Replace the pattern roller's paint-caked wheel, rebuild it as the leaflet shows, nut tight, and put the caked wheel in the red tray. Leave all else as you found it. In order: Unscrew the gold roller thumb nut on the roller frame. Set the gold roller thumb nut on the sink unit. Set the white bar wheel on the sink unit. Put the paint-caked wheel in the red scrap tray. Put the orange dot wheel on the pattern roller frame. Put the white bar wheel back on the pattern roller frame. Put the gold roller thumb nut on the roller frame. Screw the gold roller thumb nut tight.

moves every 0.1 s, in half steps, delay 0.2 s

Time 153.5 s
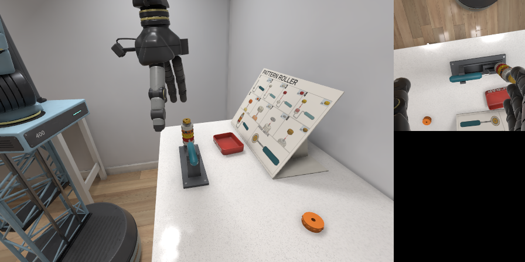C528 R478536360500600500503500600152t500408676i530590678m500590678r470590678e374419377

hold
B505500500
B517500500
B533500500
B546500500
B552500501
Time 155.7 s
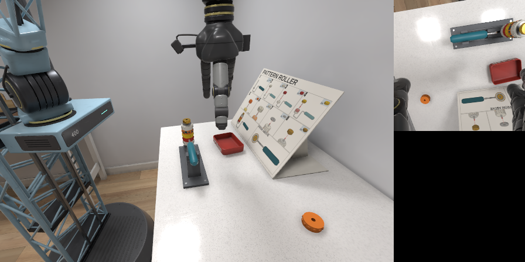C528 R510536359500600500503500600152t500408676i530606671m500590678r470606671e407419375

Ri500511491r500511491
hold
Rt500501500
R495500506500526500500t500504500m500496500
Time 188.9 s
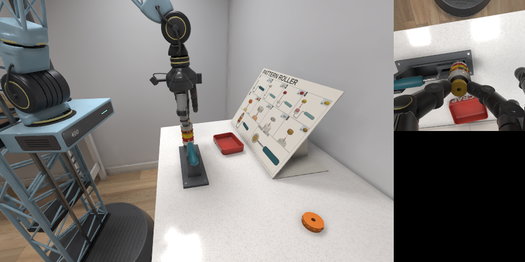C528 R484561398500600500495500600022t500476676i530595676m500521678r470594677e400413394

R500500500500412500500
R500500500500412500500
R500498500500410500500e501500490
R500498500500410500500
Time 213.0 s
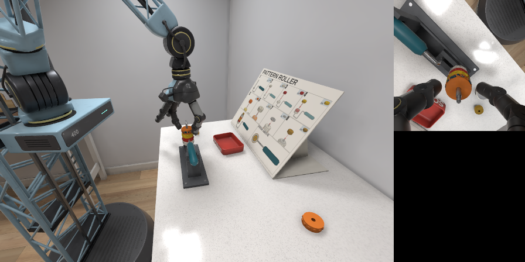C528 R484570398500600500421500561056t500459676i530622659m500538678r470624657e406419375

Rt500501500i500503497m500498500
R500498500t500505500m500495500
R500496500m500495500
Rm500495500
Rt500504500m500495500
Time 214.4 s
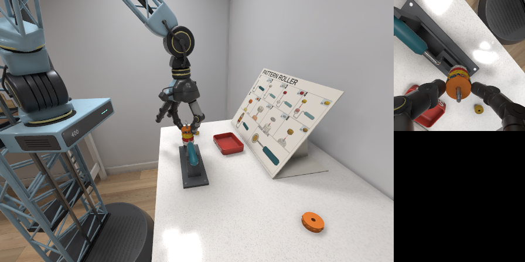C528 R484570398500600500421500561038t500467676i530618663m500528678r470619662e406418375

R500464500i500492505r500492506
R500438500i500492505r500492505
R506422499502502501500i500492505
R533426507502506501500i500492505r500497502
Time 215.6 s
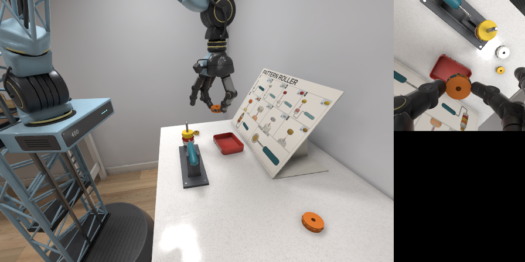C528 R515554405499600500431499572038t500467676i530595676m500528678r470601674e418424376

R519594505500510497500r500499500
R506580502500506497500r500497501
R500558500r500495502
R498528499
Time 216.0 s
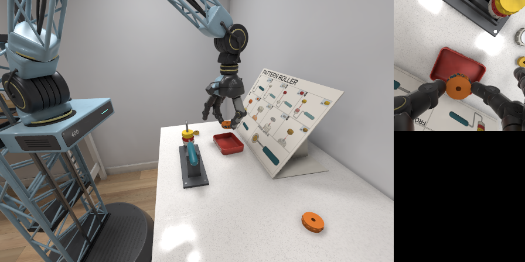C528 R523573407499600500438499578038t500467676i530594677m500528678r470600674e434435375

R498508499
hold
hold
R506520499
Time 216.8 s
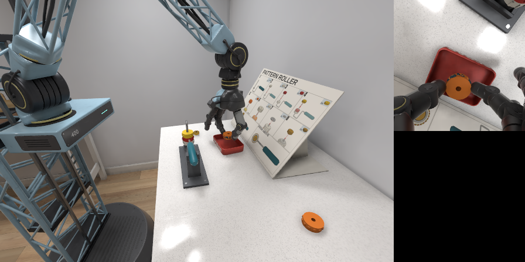C528 R525584406500600500438500579038t500467676i530594677m500528678r470596676e440440375

R503528500
R498514499
hold
hold
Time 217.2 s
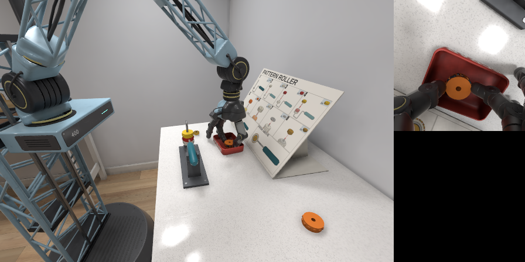C528 R526592406500600500438500579038t500467676i530594677m500528678r470596676e446446375

hold
R500500500500498500500t500509498m500487496
Rt500503499m500495499
Rt500499500m500501500
hold
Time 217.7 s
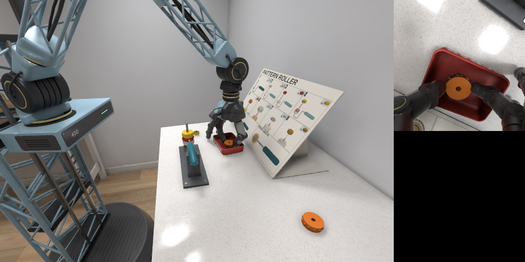C528 R526592406500600500438500578038t500467676i530594677m500528678r470596676e446446375

R500502500t500499500
R500500500t500499500m500501500
R500488500t500497500m500503500
R500476500t500496500m500504500
R500464500i500502499r500502499
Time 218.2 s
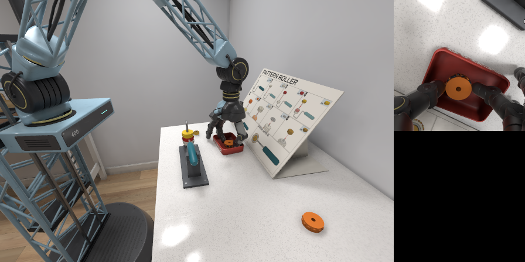C528 R526593406500600500438500578042t500465676i530594677m500530678r470596676e446446375

R500454500t500499500i500516492m500503500r500515492
R500434500t500501500i500523487r500520488
R501414498t500501500i500522486m500501500r500520488
R502402491500498500500i500515489r500514490
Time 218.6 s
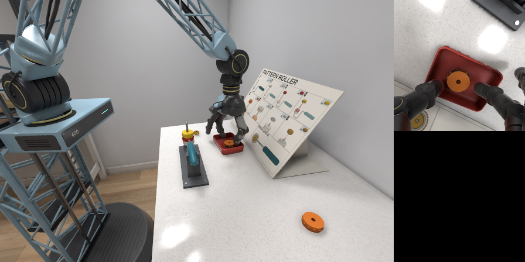C528 R526585406500600500438500578049t500462676i530598675m500534678r470599674e442442375

R508400481i500506495r500510492
R515408463i500505496
R525424445502498501500i500504496
R534454424502496501500
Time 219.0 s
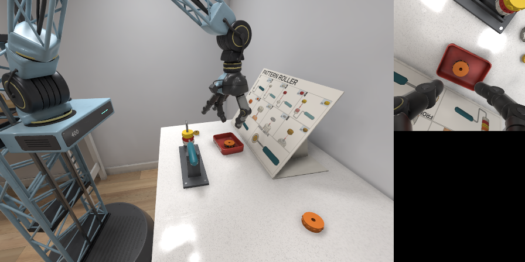C528 R526566404501600500437500578049t500463676i530621661m500535678r470619662e433434375

R540480408499496502500i500503497
R542496402i500505496
R544502404500498500500
R542502405500496500500i500503497
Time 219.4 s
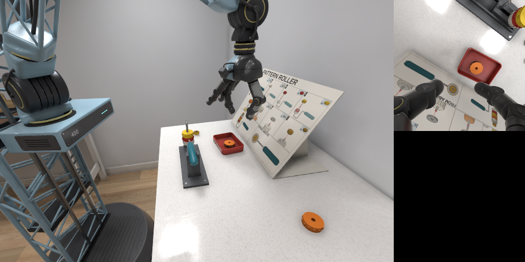C528 R533554389500600500435500576049t500463676i530621660m500535678r470619662e431435369

R541502404
R542500405498498499500
R541500404498496499500
R541500404
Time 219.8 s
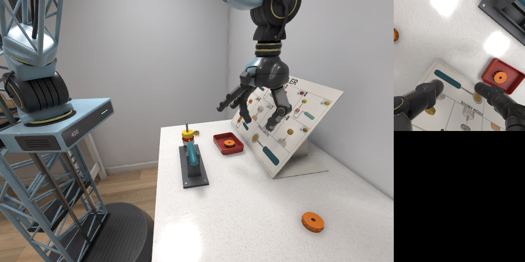C528 R542554369499600500433499575049t500463676i530625657m500535678r470619662e436442360

R542502405498498499500
R542502405500498497500
R541504407498496499500
R541512407498496499500
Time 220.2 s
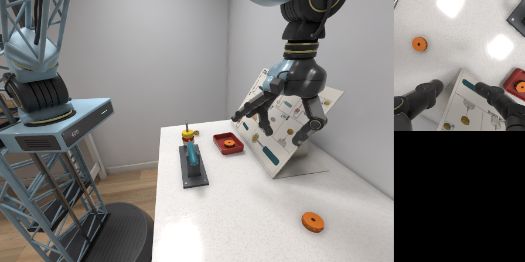C528 R551554348499600500432499573049t500463676i530625656m500535678r470619662e441451353

R540526414498496499500
R533552426
R523576444498498499500
R515590466
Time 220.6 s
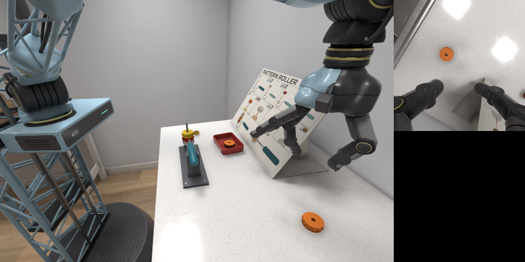C528 R560557329500600501430499571049t500463676i530625656m500535678r470619662e448465346

R508590484
R503574497
R502554501e505522488
R499526502
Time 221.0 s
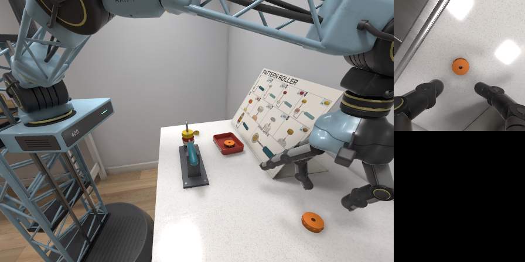C528 R564574320499600501429499570049t500463676i530625656m500535678r470619662e454478342

Rr500505496
hold
R500500500r500505496
hold
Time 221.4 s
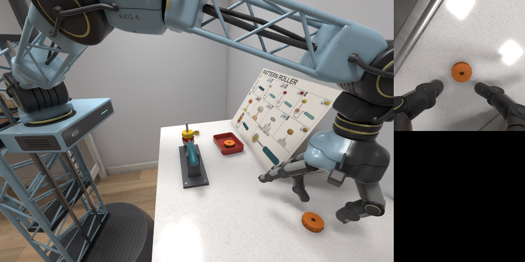C528 R564582320500600500429500570049t500463676i530625656m500535678r470620661e455481340

hold
R493514499t500497500m500503500
R488530498r500502498
R488544498
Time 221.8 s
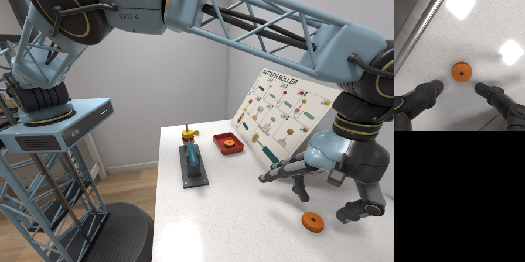C528 R564582320500600500429500570049t500463676i530625656m500535678r470623658e455481340

R494546501
R499540502
R500528500r500503497
hold
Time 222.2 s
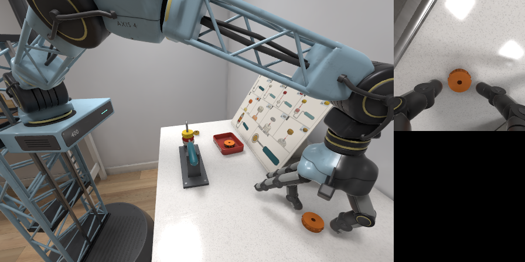C528 R562590320500600500429500570054t500460676i530625656m500538678r470623659e455483339

R499504502
R499500502
hold
Rt500501500m500498500r500502498
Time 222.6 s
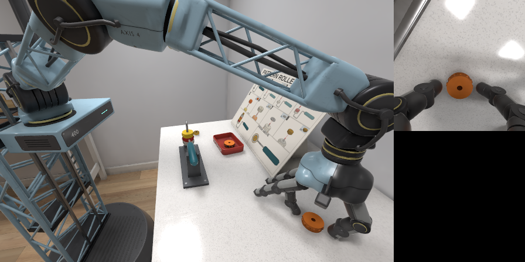C528 R562593320500600500429500570055t500460676i530625656m500538678r470622659e455484339

R498498499t500505500m500495500
hold
R498498499m500495500
Rt500505500m500495500
Rm500495500
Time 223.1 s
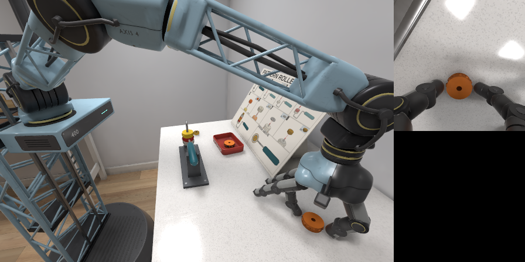C528 R562593320500600500429500570047t500464676i530625656m500533678r470621660e455484338

Rt500505500m500495500
Rt500503499i500498502m500494498r500502498
Rt500507498i500493506m500487496r500499501
Rt500511497m500482494r500495504
Ri500492506r500492506
Rt500512497i500492506m500482495r500492506
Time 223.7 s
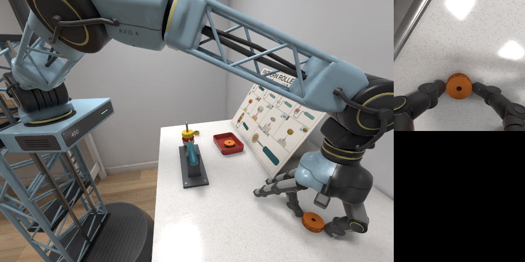C528 R562593319500600500429500570040t500466676i530623658m500530678r470620661e455484338

R499496502i500492506r500492506
R499480502i500492505r500492505
R500460500i500492505m500483495
R500432500i500492505r500497502
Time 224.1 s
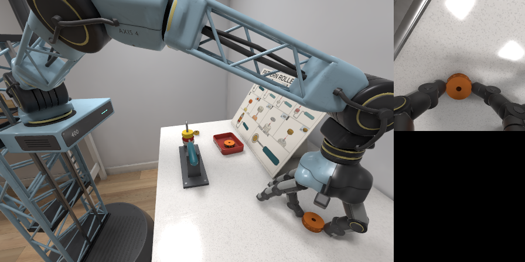C528 R562593320500600500429500570039t500467676i530613666m500529678r470612667e455484338

R500410500i500492505r500495503
R497398503i500492505
R494396508500498500500i500493504r500497501
R483400517r500499501
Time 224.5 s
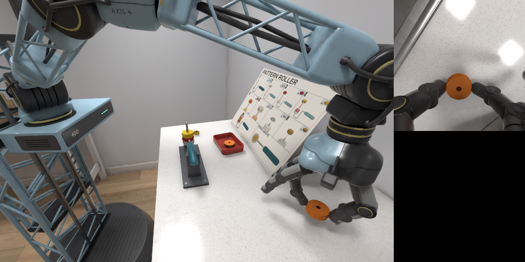C528 R562580320500600500429500570039t500467676i530604672m500529678r470606671e452477340

R471404528502496501500i500498501r500498501
R457418545
R447436557502496501500i500499500r500501499
R437456570r500500499
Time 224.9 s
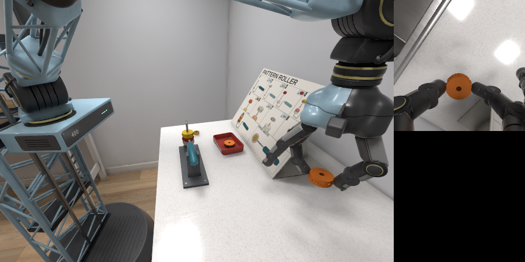C528 R558559323501600500428501569039t500467676i530597676m500529678r470602674e446465343

R430474575500498503500i500499500r500499500
R429488576500496503500i500498500r500497501
R428496578r500495502
R426498579502496501500
